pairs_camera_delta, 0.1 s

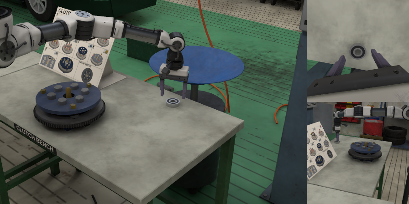R 80 -33 1672, -2 88 47, -97 -13 19, 78. Base. Camera 820, 1 -88 -48

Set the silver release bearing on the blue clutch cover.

position x=-1 y=+6 z=+5 rotation rx=+0.3 ry=+0.2 rz=-0.3 | base forward=+0 left=+0 turn_left=+0.0
